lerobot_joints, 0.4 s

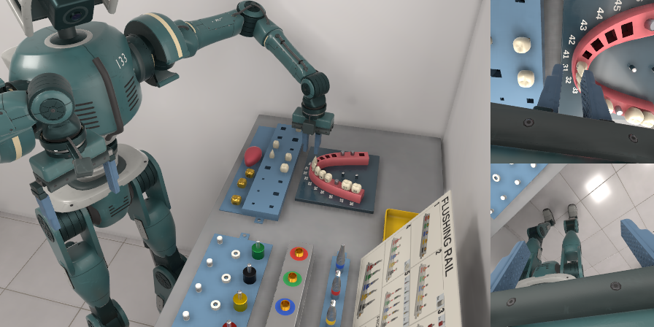R joints 126 54 -100 118 -62 98 -116, 359 -213 370, 0 0 -100, 0 -100 0, 110. L joints 57 88 -78 101 85 -70 -58, 356 491 91, 1 0 -100, 95 31 1, 23. Torso joints 501. Base. Camera 982 -467 923, -54 58 -62, 74 67 -3
{"right_j1.pos": 126.1, "right_j2.pos": 54.5, "right_j3.pos": -99.9, "right_j4.pos": 118.0, "right_j5.pos": -62.4, "right_j6.pos": 97.7, "right_j7.pos": -116.5, "right_grip.pos": 100, "left_j1.pos": 57.0, "left_j2.pos": 88.3, "left_j3.pos": -77.7, "left_j4.pos": 101.4, "left_j5.pos": 84.5, "left_j6.pos": -69.7, "left_j7.pos": -58.1, "left_grip.pos": 21, "t1.pos": 501.1, "forward.pos": 0.0, "left.pos": 0.0, "turn_left.pos": 0.0}

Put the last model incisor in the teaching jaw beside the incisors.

{"right_j1.pos": 126.1, "right_j2.pos": 54.5, "right_j3.pos": -99.9, "right_j4.pos": 117.9, "right_j5.pos": -62.4, "right_j6.pos": 97.7, "right_j7.pos": -116.5, "right_grip.pos": 100, "left_j1.pos": 59.9, "left_j2.pos": 102.4, "left_j3.pos": -88.2, "left_j4.pos": 120.6, "left_j5.pos": 80.3, "left_j6.pos": -63.0, "left_j7.pos": -46.0, "left_grip.pos": 25, "t1.pos": 501.2, "forward.pos": 0.0, "left.pos": 0.0, "turn_left.pos": 0.0}
